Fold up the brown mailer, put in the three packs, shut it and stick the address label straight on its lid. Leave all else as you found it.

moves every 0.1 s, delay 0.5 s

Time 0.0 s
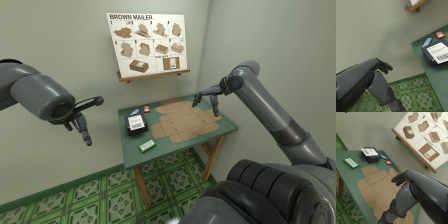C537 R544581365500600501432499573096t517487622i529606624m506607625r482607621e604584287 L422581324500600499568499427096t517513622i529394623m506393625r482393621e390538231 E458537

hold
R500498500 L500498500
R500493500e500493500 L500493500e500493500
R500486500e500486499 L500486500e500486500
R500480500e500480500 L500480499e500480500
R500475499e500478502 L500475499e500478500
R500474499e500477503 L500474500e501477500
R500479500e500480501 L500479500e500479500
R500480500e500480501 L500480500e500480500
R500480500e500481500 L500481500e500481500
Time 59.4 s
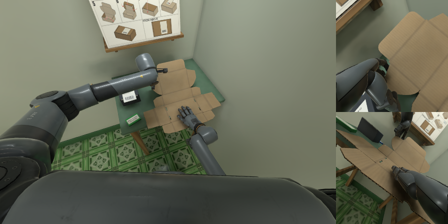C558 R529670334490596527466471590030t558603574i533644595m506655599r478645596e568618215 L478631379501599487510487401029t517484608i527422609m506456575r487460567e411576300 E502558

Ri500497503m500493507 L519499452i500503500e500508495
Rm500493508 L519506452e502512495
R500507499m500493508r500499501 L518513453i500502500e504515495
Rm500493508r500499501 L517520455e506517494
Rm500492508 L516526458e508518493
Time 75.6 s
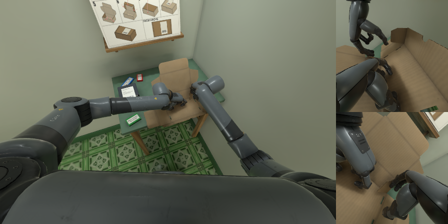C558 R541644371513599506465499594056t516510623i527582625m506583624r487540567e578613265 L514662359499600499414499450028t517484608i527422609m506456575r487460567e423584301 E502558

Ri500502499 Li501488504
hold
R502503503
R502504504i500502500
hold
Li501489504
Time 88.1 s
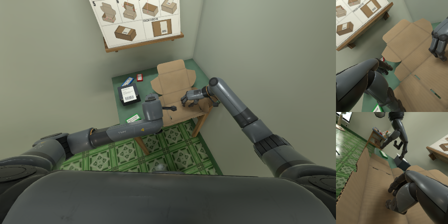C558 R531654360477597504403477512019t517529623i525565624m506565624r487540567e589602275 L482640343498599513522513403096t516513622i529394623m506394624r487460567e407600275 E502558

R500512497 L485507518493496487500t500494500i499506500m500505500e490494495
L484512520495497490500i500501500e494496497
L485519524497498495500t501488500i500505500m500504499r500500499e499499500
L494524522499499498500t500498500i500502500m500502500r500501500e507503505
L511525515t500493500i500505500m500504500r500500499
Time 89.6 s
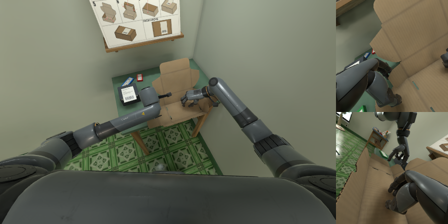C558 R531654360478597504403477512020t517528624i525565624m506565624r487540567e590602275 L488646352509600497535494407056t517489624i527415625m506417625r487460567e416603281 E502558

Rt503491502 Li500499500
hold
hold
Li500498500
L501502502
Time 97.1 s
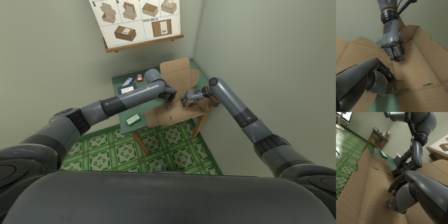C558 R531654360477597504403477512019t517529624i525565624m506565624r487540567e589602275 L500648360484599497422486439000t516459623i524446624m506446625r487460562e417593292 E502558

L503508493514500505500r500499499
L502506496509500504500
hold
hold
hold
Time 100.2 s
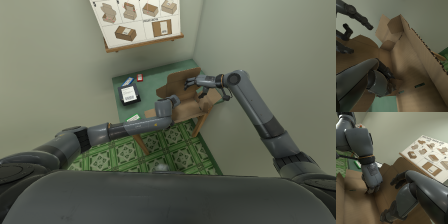C558 R537620358467593519419462546076t517500623i528592625m506593624r487540567e602603256 L503653355471588538423502437000t516458623i524444624m506447624r486457557e418602283 E502558

R534508493502519503500
R538510493502519503500
R541512494502519502500e482508468
R543513494501518502500e479508472
R544514494501518502500
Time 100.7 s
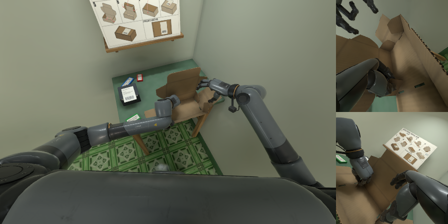C558 R553621353471590534442455568076t517500623i528592625m506593624r487540567e602606236 L503653355471588538423502437000t515458623i524444624m506447624r486457557e418602283 E502558

R540517497501518501500
R533523502501517501500
R522531509500514501500
R508540516499510501500
R494539515499505502500
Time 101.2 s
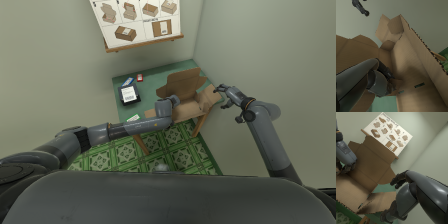C558 R575626348480587546471450582076t517500623i528592625m506593624r487540567e592610219 L503653355471588538423502437000t515458623i524444624m506447624r486457557e418602283 E502558

R484529508499501505500
R478512501499498507500
R474495496499495506500
R472484494499492506500
R470482493498490506500
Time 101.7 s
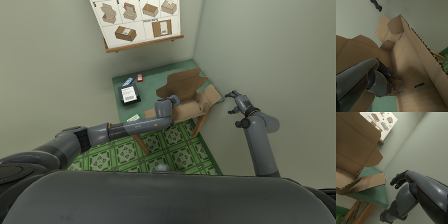C558 R587640351489586551494449586076t517500623i528592625m506593624r487540567e580616219 L503653355471588538423502437000t515458623i524444624m506447624r486457557e418602283 E502558

R471486493499489505500i500501500e511495495
R471491493500489505500e512494496
R474497495502488506500e522490497
R480504497506486507500e535483500
R486510498508485507500e534482504
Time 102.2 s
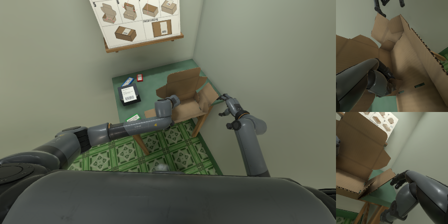C558 R574640348476584548493449586076t517500623i528592625m506593624r487540567e581615217 L503653355471588538423502437000t515458623i524444624m506447624r486457557e418602283 E502558

R489511498509485506500e521489508
R491507499508489505500i500498501e507498507
R494503501504494503500e501501504
Ri500497501
Ri500497500
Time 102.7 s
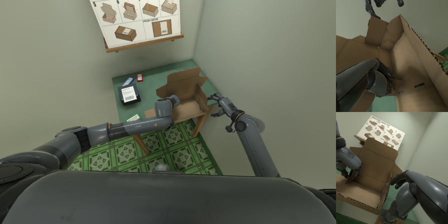C558 R559638344455577545477441578077t517500623i528595624m506593624r487540567e593609216 L503653355471588538423502437000t515458623i524444624m506447624r486457557e418602283 E502558

hold
R499503503500500500500i500497500
R499506504502502501500
R499507506503503501500
R499507508503502501500
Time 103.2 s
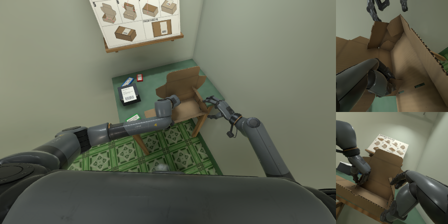C558 R557639343447571546473434570077t517500623i528594625m506593624r487540567e595608218 L503653355471588538423502437000t515458623i524444624m506447624r486457557e418602283 E502558

R498506510503501501500i500497500
R496505512503501501500
R495504512501501499500
R495502512498501498500
R495501512497501497500i500499501
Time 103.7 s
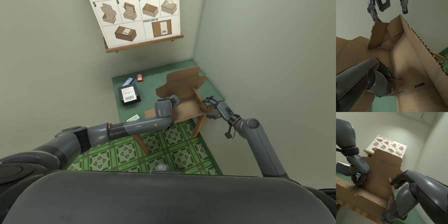C558 R556640344447568551476430568077t517500623i528593625m506593624r487540567e591611218 L503653355471588538423502437000t515458623i524444624m506447624r486457557e418602283 E502558

R494500512497501496500t500501500
R494500512497501496500
R494500512497500496500i500499500e511496510
R494500512497500496500e508497510
R494500512t500502500e502500509
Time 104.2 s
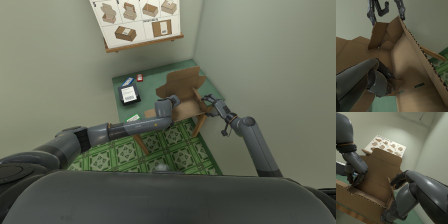C558 R554640349449568553477430567076t517500623i528592625m506593624r487540567e590612221 L503653355471588539423502437000t515458623i524444624m506447624r486457557e418602283 E502558

R494500510499500498500e499502507
R496501507t500503501i500501500e499502504
Re499501501
Rt501504501
hold
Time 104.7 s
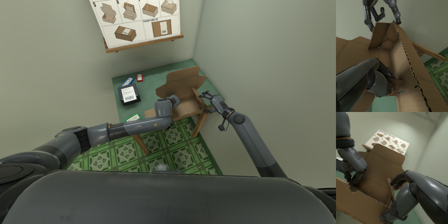C558 R552639353454572551473434570077t517499623i528592625m506593624r487540567e594610226 L503653355471588538423502437000t515458623i524444624m506447624r486457557e418602283 E502558

hold
Rt501504500 L496504501497500500500
L493506500495500500500
R499502503t501503500 L494508501
hold
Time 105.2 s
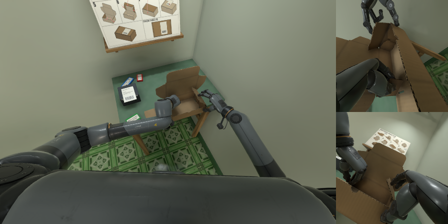C558 R551638354454573551473434570077t516500624i528593625m506593624r487540567e594611227 L503653355471588538423502437000t515458623i524444624m506447624r486457557e418602283 E502558

Rt501501500
Ri500498500
L496508502498499501500
Rt500499500 L496504502
Ri500497500 L496500503499499502500
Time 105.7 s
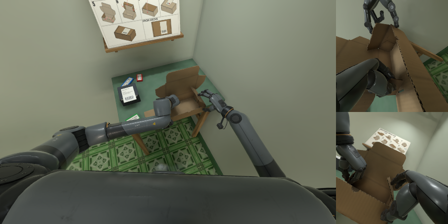C558 R551639354454573551473434570075t517502624i528594625m506593624r487540567e594611226 L501653354472589536422501437000t516458623i524444624m506446625r486457557e416602283 E502558

L496500503
Rt500499500
hold
Rt499499500
R499501501499500499500
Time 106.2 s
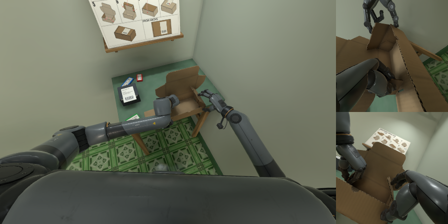C558 R551639354454573551473434570075t517502624i528594624m506593624r487540567e594611226 L501652354470589535423499437000t516458623i524444624m506446625r486457557e416601283 E502558

R497502502495498494500
R494503504491495489500
R494505505490495487500
R495506504491496487500i500498501
R495506503493496489500t500501500 Lt504470485m500517490
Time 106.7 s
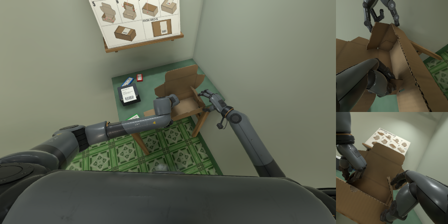C558 R551639354455574550472435571076t517500624i528593624m506593624r487540567e594611226 L501652354470589535423499437000t516458623i524444624m506446625r486457557e416601283 E502558

R495505503494495490500
R496505502495494490500
R495505501495493490500
R494505501494492489500i500501500
R494506500493491488500
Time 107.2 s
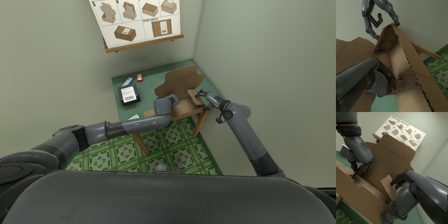C558 R549641355468588535455454576076t517500623i528592625m506593624r487540567e593612233 L501652354470589535423499436000t516458623i524444624m506446625r486457557e417601283 E502558

R494508500492490487500m500498501
R494508500492490488500m500497501
R497506500494494492500
Rm500496501
Ri500501500
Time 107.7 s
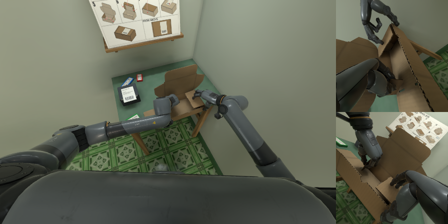C558 R547643355483596523438471573077t517500623i528592625m506595624r487540567e597609243 L501652354470589535423499436000t515458623i524444624m506446625r486457557e417601283 E502558

hold
Rm500496500
Rm500496500 L499504501
L500506501500500499500
Rm500496500 L500508501
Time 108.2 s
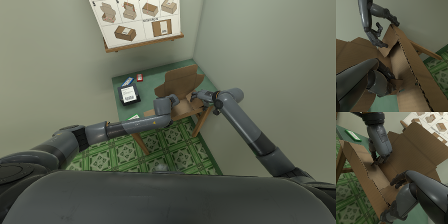C558 R546645354493599515429485568077t517500623i528592625m506594625r487540567e598607249 L501652354470589535423499436000t515458623i524444624m506446625r486457557e417601283 E502558

L499508502
Rm500495500 L499510502
L499511501499500500500
L499512501
hold
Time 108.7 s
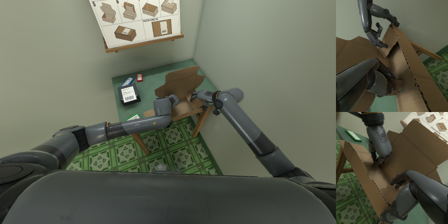C558 R546645355493599515429485568076t517500623i528593625m506594625r487540567e598607250 L501653354471589536423500437000t515458623i524444624m506447625r486457557e417602283 E502558

hold
R505502501497493500500m500497500
R509501500494485500500 L499513501
R511500501494482499500 L499514501
R509501503495482499500 L498515501
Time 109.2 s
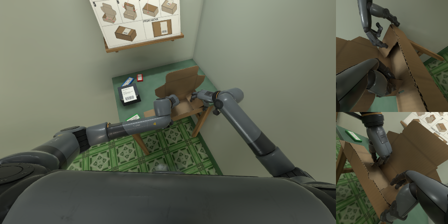C558 R546645355493599515429484568076t517500623i528593625m506592625r487540567e599607250 L502653355471589536423501436000t515458623i524444624m506447624r486457557e417602283 E502558

R507501506496482499500
R506501508497481498500m500498500
R506502509498481498500
R506503510499481498500 L498516501
R505504512499481498500
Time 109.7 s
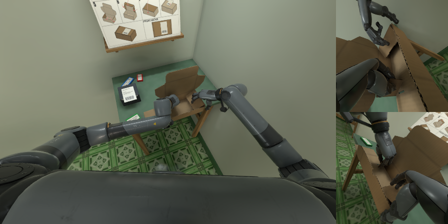C558 R549645354491599506414489550075t517500623i528593625m506592625r487540567e603601258 L502653355471588537423501436000t515458623i524444624m506447624r486457557e417602283 E502558

R504505514499482498500m500498500
R503505514499482498500
R503504513499482497500m500499500
R502503511500482497500
R502503509500482497500
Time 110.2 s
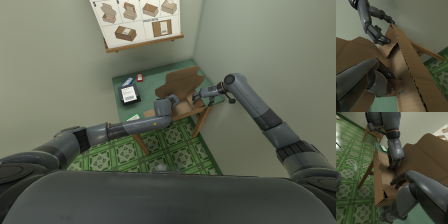C558 R552645358493600502402493516075t517501623i528593625m506592624r487540567e601596272 L502653355471588537423501436000t515458623i524444624m506447624r486457557e418602283 E502558

R501503508500482497500
R500503508500483497500
R500503506500489498500
Rm500499501
R501503503499500499500i500499499
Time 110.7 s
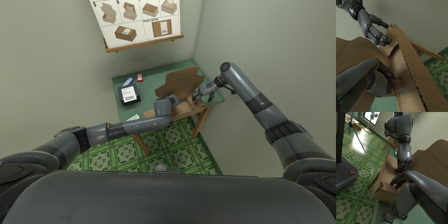C558 R553645363497600500402497481076t517501623i528593625m506593624r487540567e594590286 L502653355471588537423502436000t515458623i524444624m506447624r486457557e418602283 E502558

hold
hold
R499505502504500501500t500503500i500499500m500499500
R496506502507500502500t500506500m500500499
R496507501508501503500m500501500
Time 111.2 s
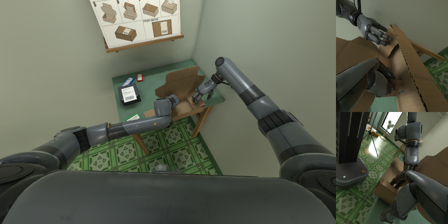C558 R553645364500600500406500465076t517501623i528593625m506593625r487540567e590587291 L502653355471588537423501436000t515458623i524444624m506447624r486457557e418602283 E502558

R496507501509501503500t500505500m500501500
R496507501509500503500t500505500
R495506502508500503500t500505500
R496506502508500503500t500504500
R497506502508500503500t500504500
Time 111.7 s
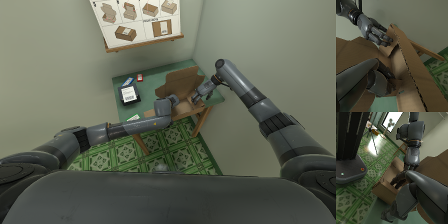C558 R552647364497600508406500465071t517505623i528593624m506593624r487540567e592590287 L502653355471588537423501436000t515458623i524444624m506447624r486457557e418602283 E502558

R498506502508501503500t500504500
R499507501508501503500
R500507501508500503500t500503500
R500506502507500503500
R501506502506500502500t500502500
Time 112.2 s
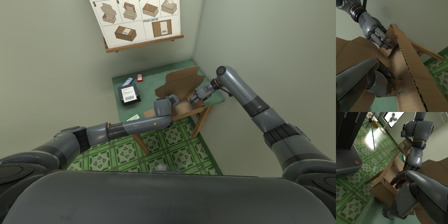C558 R549649364491596525406500466065t517512623i528593624m506594624r487540567e596594280 L502653355471588537423501436000t515458623i524444624m506447624r486457557e418602283 E502558

R501506502505500502500t500502500
R501505503504500501500t500502500
R501504502502500501500
R501503503t500502500
R501503503500500500500
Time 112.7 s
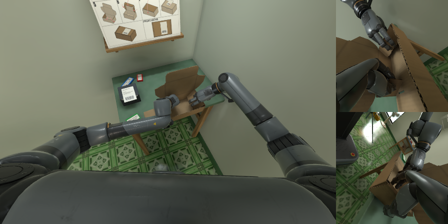C558 R548650364487592537406500466061t517516624i528593624m506594624r487540567e598597273 L502653355471588537423501436000t515458623i524444624m506447624r486457557e418602283 E502558

R501502503
R502502503i500495501m500498500
Rt500503500i500494501m500496500r500500498
Rr500500497
Rt500503499i500495500m500497500
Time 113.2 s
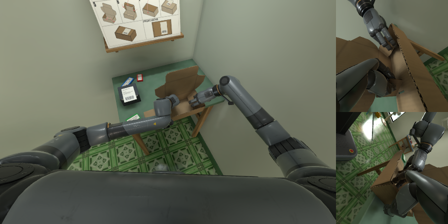C558 R549651364485590541406500466059t517518624i528593624m506594624r487540567e598598271 L502653355471588537423501436000t515458623i524444624m506447624r486457557e418602283 E502558

R502502503t500503499i500495500m500498500r500501498
Ri500495500m500498500
Rt500502500i500495500m500498500
Rm500498500r500500499
Rt500502500i500495500m500498500
Rt500502500i500495500m500498500
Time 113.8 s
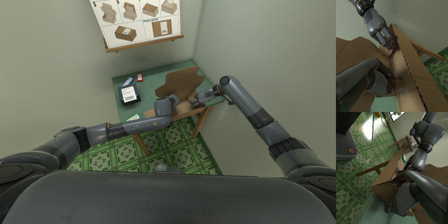C558 R549651364485590541406500466050t517522623i527589625m506589624r487540564e599598271 L502653355471588537423501436000t515458623i524444624m506447624r486457557e418602283 E502558

Rt500502500i500495500m500498500
Rt500502500i500495500
Rt500502500i500495500m500498500
Ri500495500
Rt500502500i500495500m500498500
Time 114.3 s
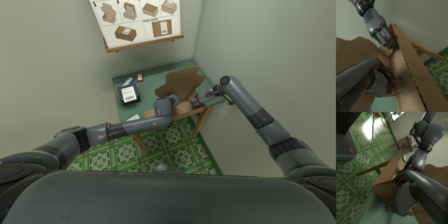C558 R549651364485590541406500466046t517525623i527587624m506587624r487541562e599598271 L502653355471588537423501436000t515458623i524444624m506447624r486457557e418602283 E502558

Ri500495500
Rt500502500i500495500m500498500
Ri500495500
Rt500502500i500495500m500498500
Ri500495500
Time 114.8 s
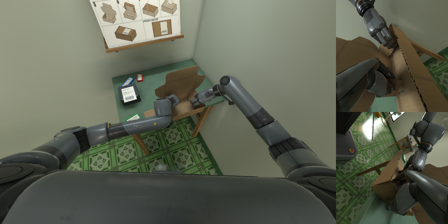C558 R549651364485590541406500466041t517527623i527585624m506584625r487541562e599598271 L502653355471588537423501436000t515458623i524444624m506447624r486457557e418602283 E502558

Rt500502500i500495500m500498500
Ri500495500
L498516500
Rt500503499i500495499m500498499
Rt500505498i500494499m500497499r500500499
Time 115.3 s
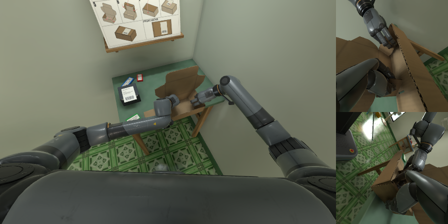C558 R549651364485590541406500466036t517530623i527582625m506582625r487541562e599598271 L502653355471588537423501436000t515458623i524444624m506447624r486457557e418602283 E502558

Rt500506498
R500502503t500506499i500495500m500498500r500501498
Rt501507499i500495500m500498500
Rt501508498i500494500m500497500
R499502502t501510497i500493499m500497499r500500499
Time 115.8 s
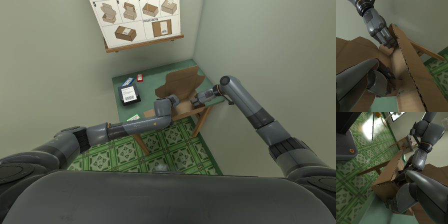C558 R549651364485590541406500466032t517531623i527579624m506579624r487541562e599598271 L502653355471588537423501436000t515458623i524444624m506447624r486457557e418602283 E502558

Rt501511496i500493499m500496499r500500498
Rt501512496i500493499
Rt501513496m500497500
Rt501514496i500494499m500497500r500501499
Rt501515496r500501499
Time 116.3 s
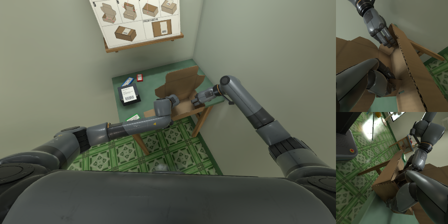C558 R549651364485590541406500466025t517533622i526575624m506574623r487542560e598598271 L502653355471588537423501436000t515458623i524444624m506447624r486457557e417602283 E502558

R497501501i500494499m500498499r500501499
Rt502515495m500497499r500500499
Rt502515495
hold
hold
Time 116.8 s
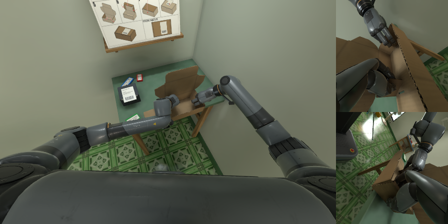C558 R550651364486590541406501466019t517536622i526571624m506570623r487542558e598598271 L501653355471588537423501436000t515458623i524444624m506447624r486457557e417602283 E502558

Ri500497500
hold
hold
R496501502
R497501502500499501500
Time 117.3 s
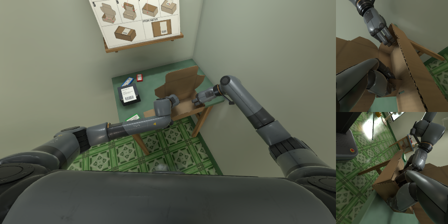C558 R550651364486590541406501466015t517537622i526569624m506568622r486543557e598598271 L501653355471588537423501436000t515458623i524444624m506447624r486457557e417602283 E502558

hold
R497501502
Rt501516494i500495499m500498500
R497501503
hold
Rt501515495m500497500
